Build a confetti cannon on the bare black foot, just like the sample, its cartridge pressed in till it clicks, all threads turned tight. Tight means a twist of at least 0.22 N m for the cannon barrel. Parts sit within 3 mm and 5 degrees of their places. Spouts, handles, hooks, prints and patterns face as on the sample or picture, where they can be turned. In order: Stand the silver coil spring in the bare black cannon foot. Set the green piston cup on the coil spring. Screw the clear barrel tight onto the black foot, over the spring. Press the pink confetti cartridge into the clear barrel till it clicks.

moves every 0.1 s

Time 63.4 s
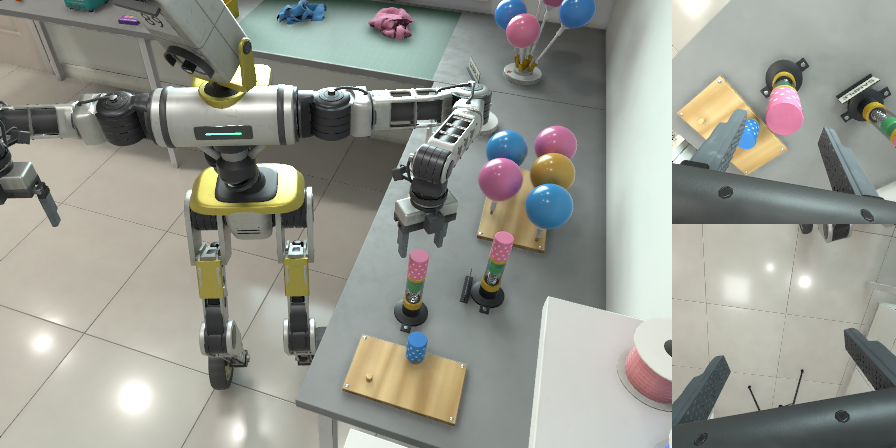C544 R352684436500600500600500503110e313662487 L543704439500600500594500534070e573663504

L500469500
L500481500
L500492500
L500498500
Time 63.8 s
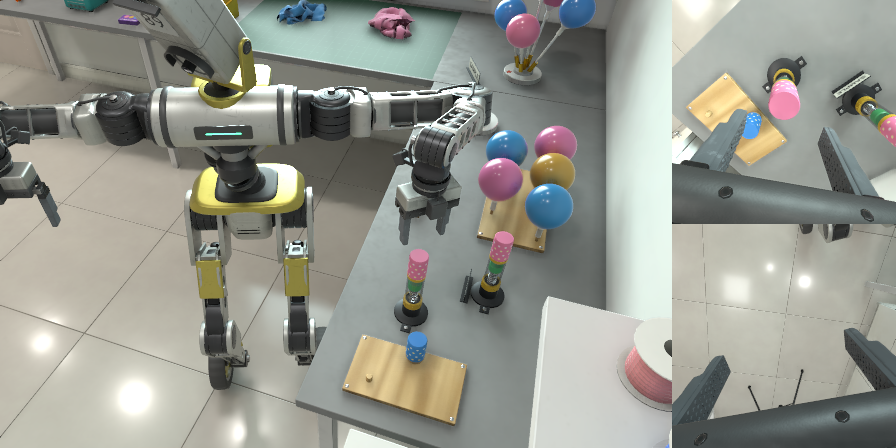C544 R352684436500600500600500503110e313662487 L543697439500600500594500534070e573663502

hold
hold
hold
hold
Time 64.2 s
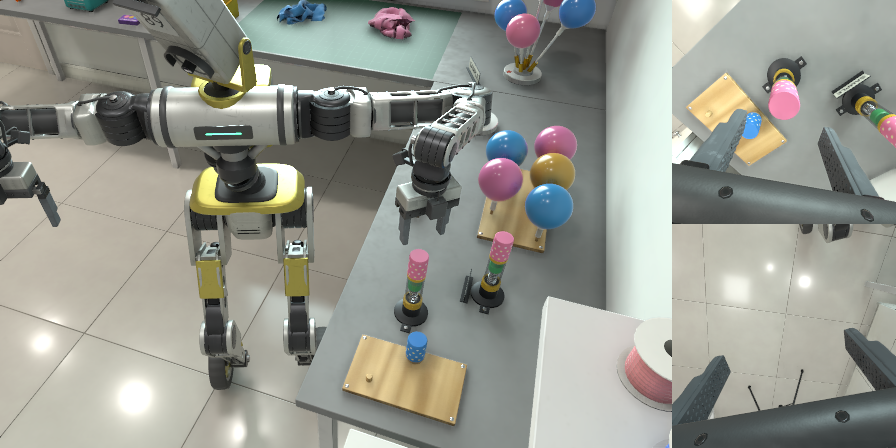C544 R352684436500600500600500503110e313662487 L543697439500600500594500534070e573663502

hold
hold
hold
hold
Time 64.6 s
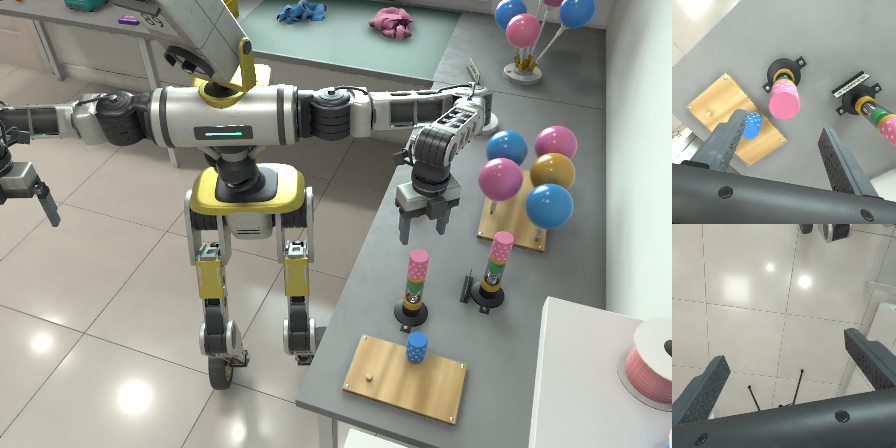C544 R352684436500600500600500503110e313662487 L543697439500600500594500534070e573663502

done
